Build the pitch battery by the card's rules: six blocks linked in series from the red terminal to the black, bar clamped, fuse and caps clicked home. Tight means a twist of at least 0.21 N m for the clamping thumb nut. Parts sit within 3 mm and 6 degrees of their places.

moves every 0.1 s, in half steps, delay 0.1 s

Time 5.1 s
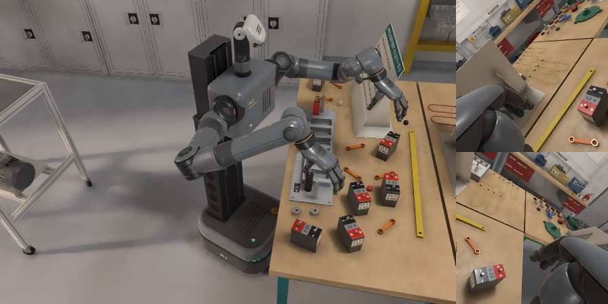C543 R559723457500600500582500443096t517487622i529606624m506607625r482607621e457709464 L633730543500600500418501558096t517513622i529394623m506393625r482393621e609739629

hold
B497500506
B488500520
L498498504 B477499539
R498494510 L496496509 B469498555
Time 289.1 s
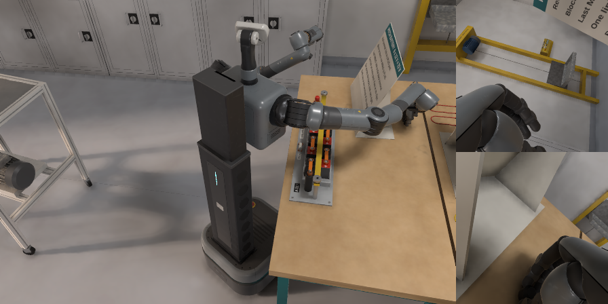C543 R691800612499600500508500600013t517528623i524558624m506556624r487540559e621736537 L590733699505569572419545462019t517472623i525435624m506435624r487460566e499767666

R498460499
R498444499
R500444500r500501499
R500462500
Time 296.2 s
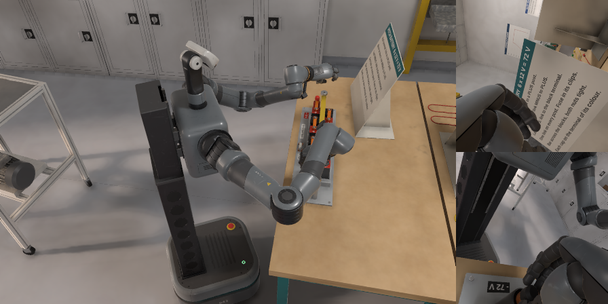C543 R559773513499600500426499567018t517526623i525562624m506560624r486543557e528722429 L593733610538569561411545504019t517472623i525435624m506435624r487460566e497767623

R513442499500516500500t500486501i501513501m500515501r500498507
R529430498500532500500t500497500m500505500r500499505
R549424497500554500500t500504500
R563422497500572500500m500499500
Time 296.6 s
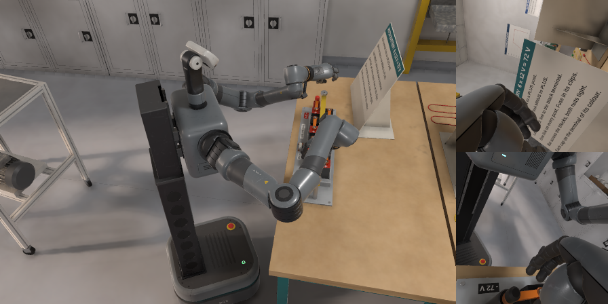C543 R564760512499600500438499579053t517510623i526579625m506580624r487540565e527718428 L593733610538569561411545504019t517472623i525435624m506435624r487460566e497767623

R570426495500578500500r500500501e477458488
R571432496500580500500
R571436496500580500500
R571440496501580498500
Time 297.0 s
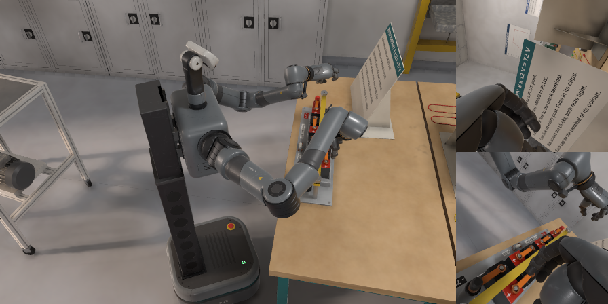C543 R579745512498600500492500600050t517513623i527579625m506580624r487540567e523710426 L593733610538569561411545504019t517472623i525435624m506435624r487460566e497767623

R570444495499580497500
R570446495498580499500
R569452497501578498500
R566462498501574498500
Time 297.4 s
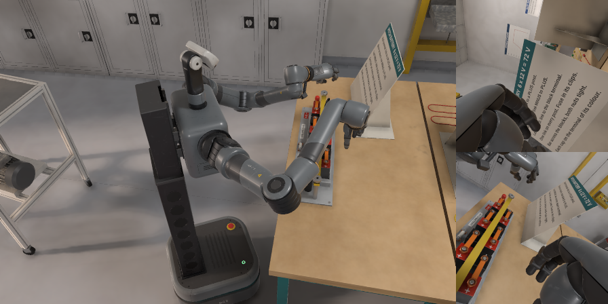C543 R592734511498600499543501590050t517513623i527579625m506580624r487540567e524707427 L593733610538569561411545504019t517472623i525435624m506435624r487460566e497767623

R551480498499560497500
R536496498499542497500
R518502499499522497500
hold
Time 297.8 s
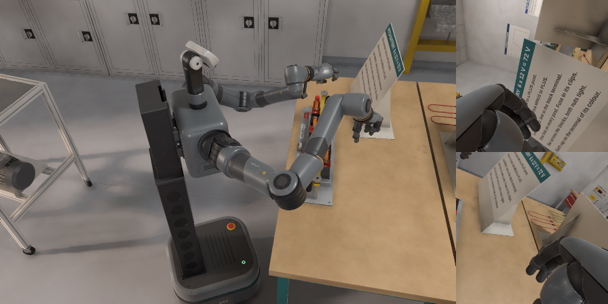C543 R604729510499600500579501561050t517513623i527579625m506580624r487540567e528707430 L593733610538569561411545504019t517472623i525435624m506435624r487460566e497767623

hold
R500502500
hold
R500502500
R500502500
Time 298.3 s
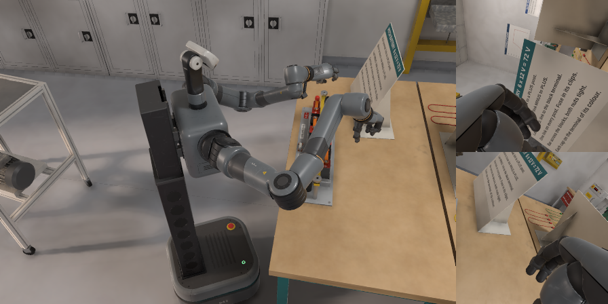C543 R604729510500600500580500560050t517513623i527579625m506580624r487540567e528707430 L593733610538569561411545504019t517472623i525435624m506435624r487460566e497767623

hold
hold
L489496521t500506500i501493500m500493500
L476492544t500512500i501488500m500488500
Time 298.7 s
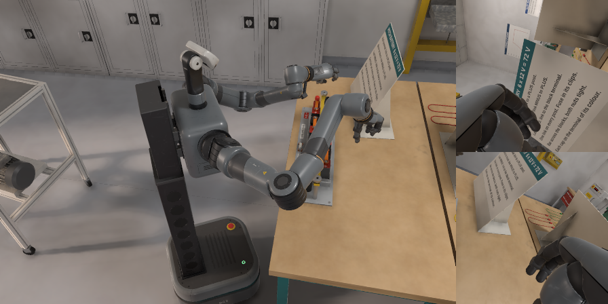C543 R604729510500600500580500560050t517513623i527579625m506580624r487540567e528707430 L593733610538569561411545504020t517472623i525435624m506435624r487460566e497767623

L463490569t500516500i502484500m500484500
R497500501 L451488588t500518500i502483500m500483500
L446488599t500518500i502483500m500483500
L445490600t500514500i501487500m500487500
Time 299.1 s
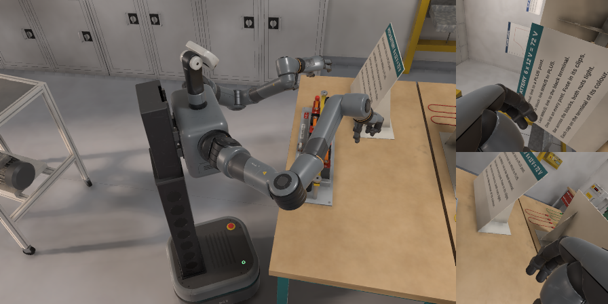C543 R604729510500600500580500560050t517513623i527579625m506580624r487540567e528707430 L584731626538569561411545504059t517491624i527415624m506415625r487460566e489769629

L447496597
L449502591
L462512571
L475520548
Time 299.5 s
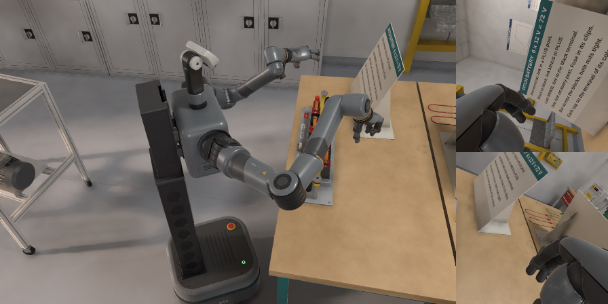C543 R604729510500600500580500560050t517513623i527579625m506580624r487540567e528707430 L573731647538569561411545504080t517502623i528405624m506405625r487460566e475772637

L488514523
hold
hold
hold
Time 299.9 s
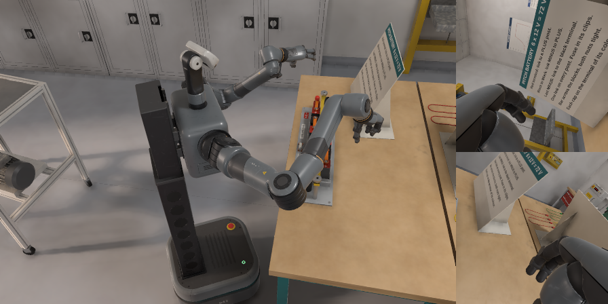C543 R604729510500600500580500560050t517513623i527579625m506580624r487540567e528707430 L571733651538569561411545504080t517502623i528405624m506405625r487460566e470773638

hold
hold
hold
hold
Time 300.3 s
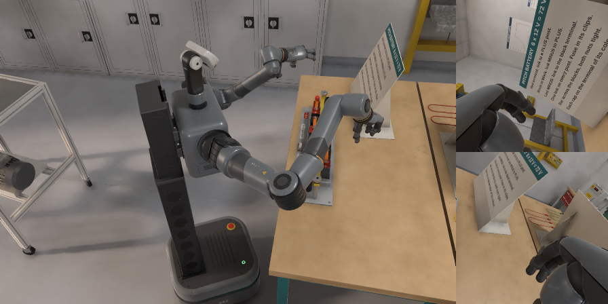C543 R604729510500600500580500560050t517513623i527579625m506580624r487540567e528707430 L571733651538569561411545504080t517502623i528405624m506405625r487460566e470773638

hold
hold
hold
hold
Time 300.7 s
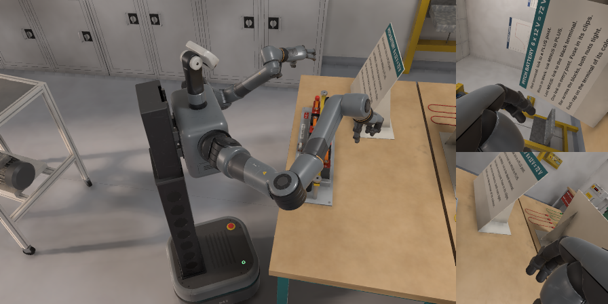C543 R604729510500600500580500560050t517513623i527579625m506580624r487540567e528707430 L571733651538569561411545504080t517502623i528405624m506405625r487460566e470773638

done
